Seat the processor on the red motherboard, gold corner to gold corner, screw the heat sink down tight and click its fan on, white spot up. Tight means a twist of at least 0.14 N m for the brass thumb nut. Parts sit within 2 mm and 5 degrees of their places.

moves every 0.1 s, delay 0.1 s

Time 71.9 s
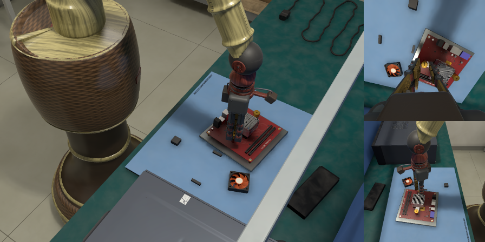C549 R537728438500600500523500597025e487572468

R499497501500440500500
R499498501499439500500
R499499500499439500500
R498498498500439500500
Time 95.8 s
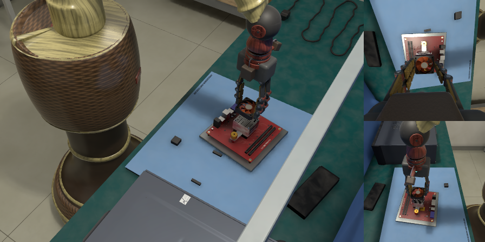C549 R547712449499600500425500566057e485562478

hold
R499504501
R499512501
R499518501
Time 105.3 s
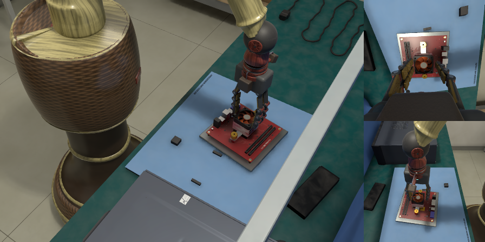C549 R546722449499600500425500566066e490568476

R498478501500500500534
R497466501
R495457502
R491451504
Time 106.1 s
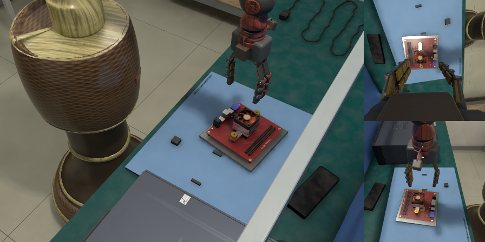C549 R541695451500600500425500566090e475552483

hold
hold
hold
hold
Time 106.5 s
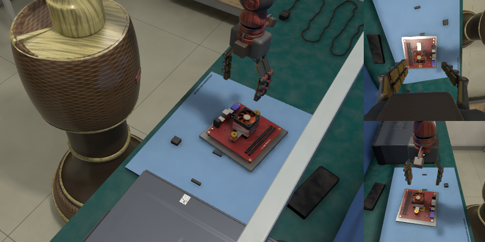C549 R541694451499600500425499566100e473551483

hold
hold
hold
hold
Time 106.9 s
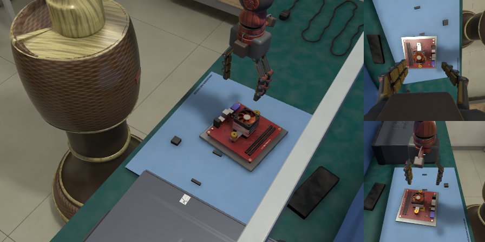C549 R541694451499600500425499566100e473551483

hold
hold
hold
hold
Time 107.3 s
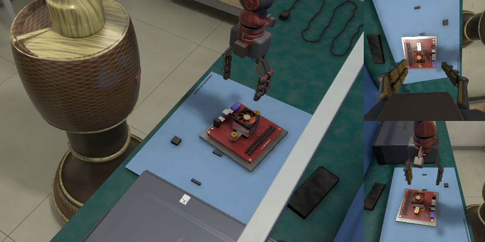C549 R541694451499600500425499566100e473551483

hold
hold
hold
hold
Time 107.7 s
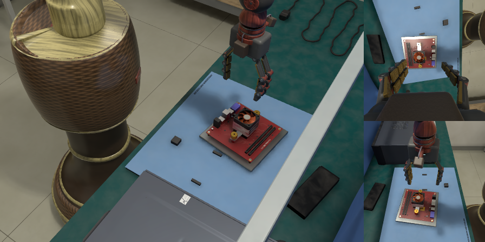C549 R541694451499600500425499566100e473551483

done
